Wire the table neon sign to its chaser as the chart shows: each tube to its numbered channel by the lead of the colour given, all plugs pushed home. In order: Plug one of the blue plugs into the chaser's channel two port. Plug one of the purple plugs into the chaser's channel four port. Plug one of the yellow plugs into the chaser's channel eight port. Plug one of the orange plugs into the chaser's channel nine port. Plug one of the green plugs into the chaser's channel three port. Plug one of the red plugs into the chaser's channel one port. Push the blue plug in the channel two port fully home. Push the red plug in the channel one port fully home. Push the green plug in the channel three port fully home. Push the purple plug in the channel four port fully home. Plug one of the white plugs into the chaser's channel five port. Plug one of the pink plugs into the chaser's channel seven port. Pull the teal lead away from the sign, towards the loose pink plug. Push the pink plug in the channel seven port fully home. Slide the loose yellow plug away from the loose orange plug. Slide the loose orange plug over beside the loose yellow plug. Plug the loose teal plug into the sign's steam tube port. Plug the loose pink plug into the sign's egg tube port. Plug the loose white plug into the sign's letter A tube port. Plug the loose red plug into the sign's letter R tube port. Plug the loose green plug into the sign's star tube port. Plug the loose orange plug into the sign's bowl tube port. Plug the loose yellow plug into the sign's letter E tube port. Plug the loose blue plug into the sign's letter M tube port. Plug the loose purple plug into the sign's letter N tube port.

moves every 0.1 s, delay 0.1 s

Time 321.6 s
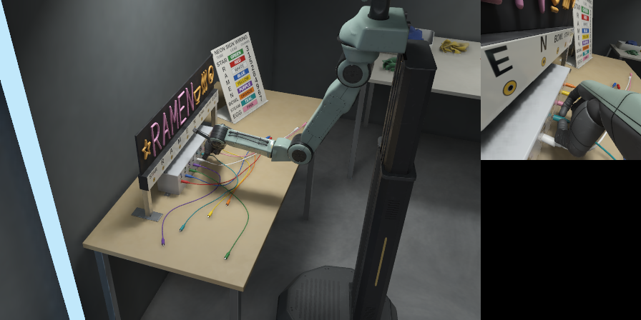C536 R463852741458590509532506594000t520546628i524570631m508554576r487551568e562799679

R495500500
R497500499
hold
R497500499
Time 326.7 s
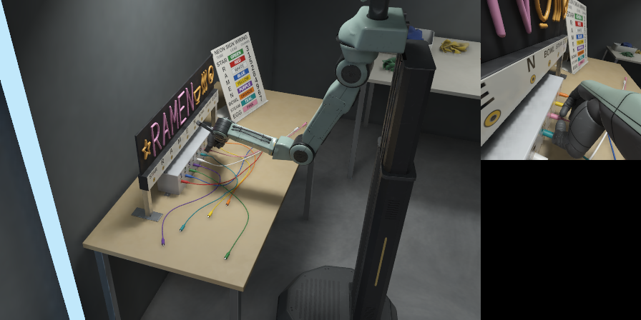C536 R467846747457590512536504593001t522542629i524571631m508552589r487549579e565800679

R504511509
R501511504
R500509501501500500500
R500507500
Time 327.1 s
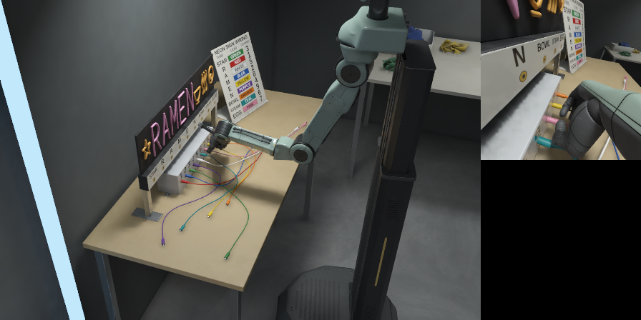C536 R469850751457589514537503593001t522542629i524571631m508552589r487549579e565800680

R500506500
hold
R499501500
hold
R500501500
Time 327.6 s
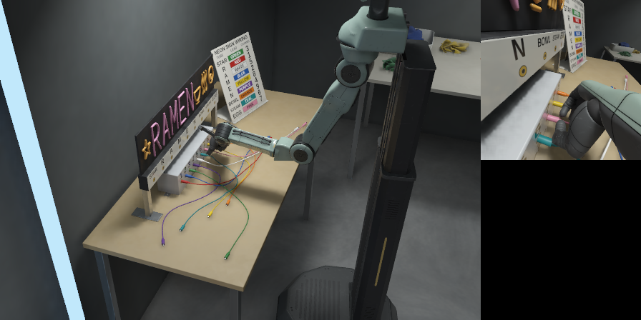C536 R468852751457589515537502593000t522542629i524571630m508552589r487549579e565800680

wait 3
Rt500503500i500497500
Rt500505500i500495500
hold
Rt500499500i501495500
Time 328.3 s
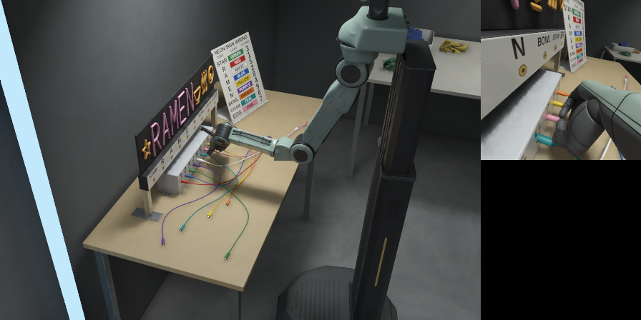C536 R469853751457589515537502593000t522545629i524568631m508552589r487549579e565800680

Rt500501499i500498499
Rt501503498i501497498m500500498r500500498
Rm500500496r500500497
Rt501505498i501497498r500500496
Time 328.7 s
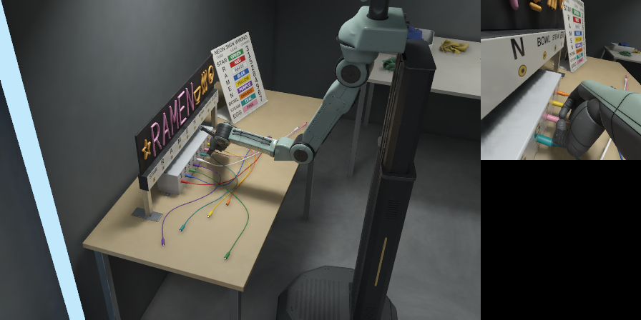C536 R469852751457589515537502593000t522544629i525567631m508552588r487549578e565800680

Rm500500496r500500497
Rm500500497r500501497
hold
hold
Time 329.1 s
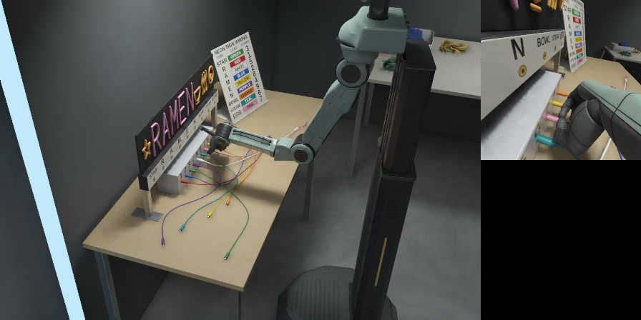C536 R469852751457589515537502593000t522546628i525565629m508552583r487549574e565800680

R499501501m500500501r500500501
R498501501
R497501502r500499502
R496501502m500500501
R496501502
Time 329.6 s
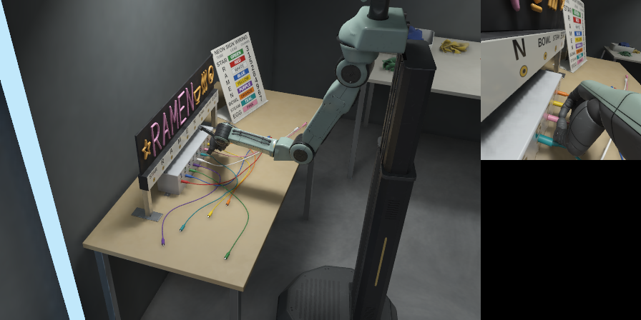C536 R468852751457589515537502593000t522547627i526564629m508552584r487549575e564800681

Ri500499500
Rt501502500i500498500
Rr500500499
R500501500t501503499i500497499m500500499
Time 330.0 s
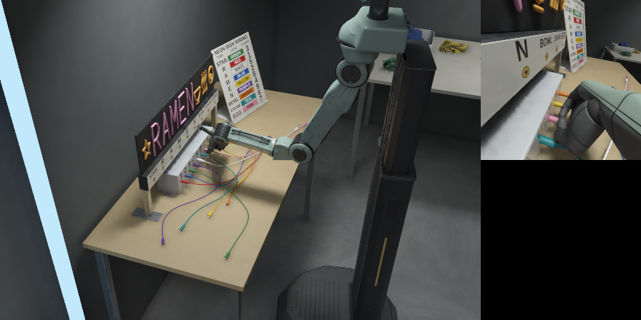C536 R467852751457589515537502593000t522548627i526564629m508552585r487549576e564800681

R501501500t501504499
Ri501496499r500501499
Rt501505498i501496498m500500499
Rt501506498i501495498
Ri501494497m500501499r500500499
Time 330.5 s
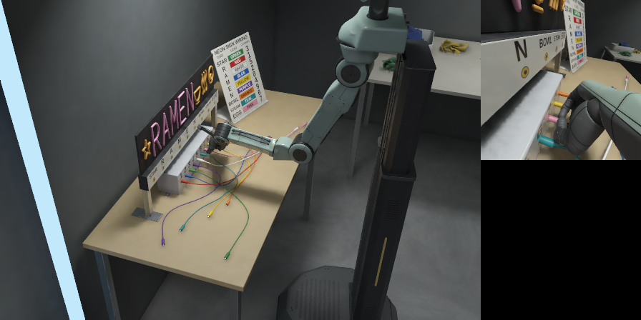C536 R468852751457589515537502593000t523548627i526563629m508552583r487550574e564800681

Rt501505498i501496498
R500500500t500500499i499501500m500500503r500499502
R500499500t500495501i499507501m500500506r500499505
R500498500t500493502i499508502m500500506r500499506
R500498500i499506502m500500503
Rt500497501i499503501m500500502
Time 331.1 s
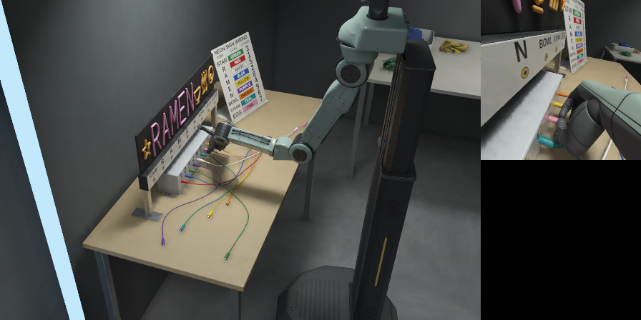C536 R468852751457589515537502593000t522545628i525568630m508553588r487548578e564800681

hold
R499500500
R498501501
R498503501499500501500
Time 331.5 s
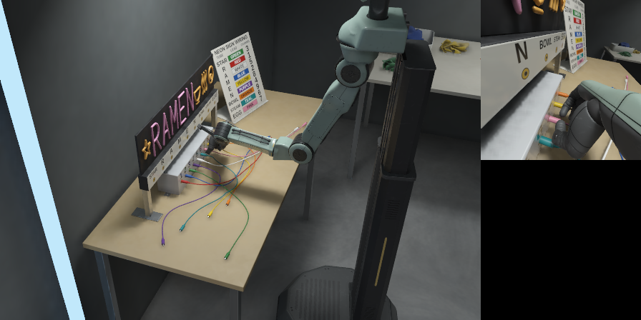C536 R468852751457589515537502593001t522542629i524571631m508553590r487548580e564800681

R499503501
R499503501
hold
hold
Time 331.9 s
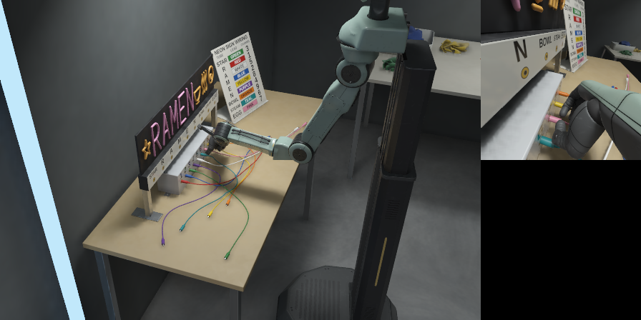C536 R467852751457589514537503593001t522542629i524571630m508553590r487548580e564800681

Rt500503500i500499500
Rt500506500i501496501
Rt500501499i501496500
Rt500500499i500495500
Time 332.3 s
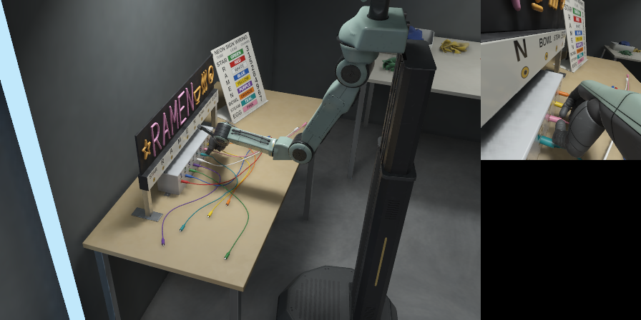C536 R467852751457589514538503593000t522544630i525569631m508553590r487548580e564800681

Rt500502498i500498499m500500499
Rt501507498i501497498m500500497r500500498
Rt501510496i501495496m500499496r500500496
Ri501494496m500500496
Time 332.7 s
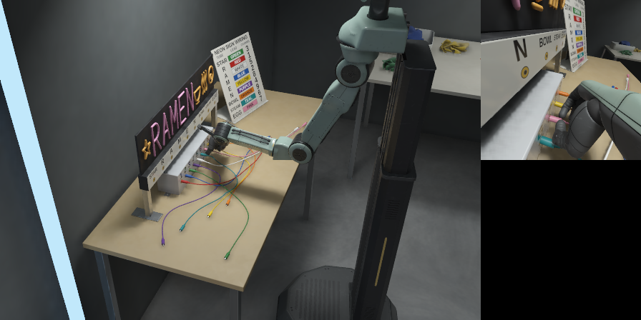C536 R467852751457589514537503593000t522543629i525568631m508553588r487548579e564800681

Rm500500496r500500496
R499501501m500500496r500500497
Rm500500496r500500497
Rm500500496r500501497
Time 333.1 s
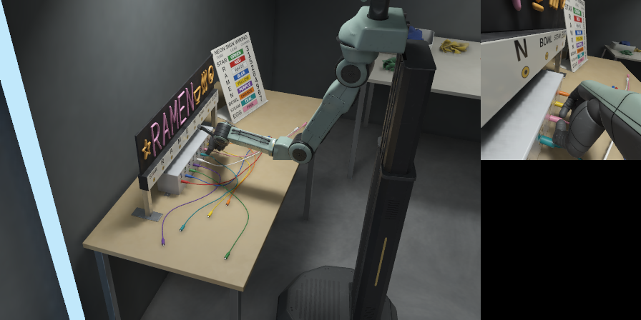C536 R467852751457589514537503593000t522543629i524568631m508552583r487548574e564800681

hold
Rt502511495i502491495m500500496r500501497
Rt503517491i503486491m500501497r500501498
R498500501t503520488i504482488r500501498
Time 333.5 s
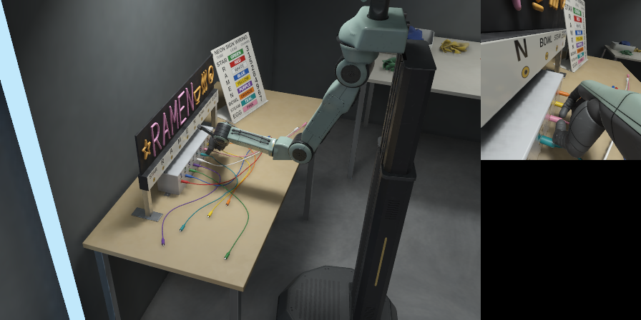C536 R467852751457589514537503593000t522543629i525568631m508553578r487550570e564800681

R497500502m500501499r500501498
R496500502t503521488r500501498
R494500502500500500500
R493500503
hold
